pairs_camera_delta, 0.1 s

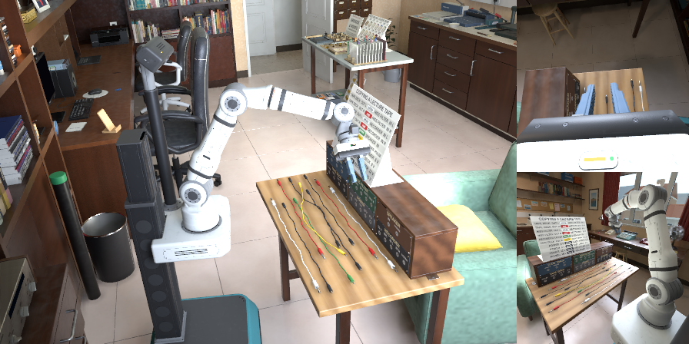R 332 19 1524, 21 96 -20, -97 18 -17, 26. Camera 1862, -7 -88 -47

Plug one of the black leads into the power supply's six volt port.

position x=+1 y=+18 z=+9
